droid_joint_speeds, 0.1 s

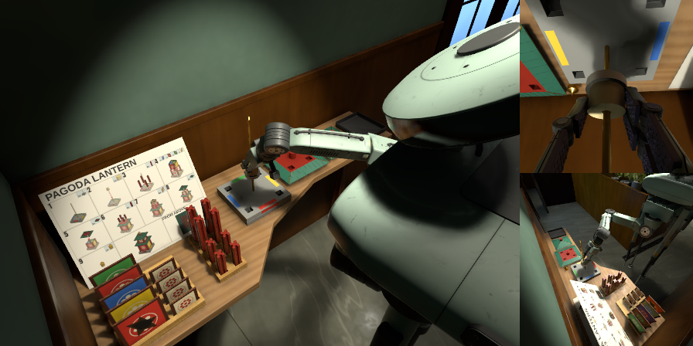R joints 81 86 -81 128 61 -80 59, 731 -149 154, 59 -13 -80, 21 98 0, 40. Torso joints 604. Base. Camera 56 422 889, 56 -50 -66, -69 -73 -4

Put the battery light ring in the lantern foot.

[0.05, -0.26, -0.39, 0.01, -0.45, 0.16, 0.03, 0.77, 0.001, 0.000, 0.000, 0.00]
